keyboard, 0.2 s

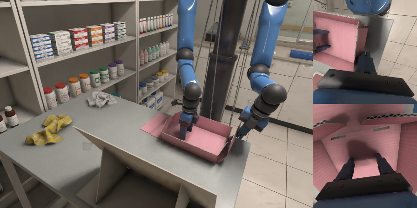R 170 604 781, 0 100 0, 53 0 85, 65. L 376 522 673, -24 96 16, 81 29 -51, 2. Base. Camera 1439, 2 50 87, 100 -4 0

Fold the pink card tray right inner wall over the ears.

R> x1 L> a11 r4 w1 k3 l4 z4
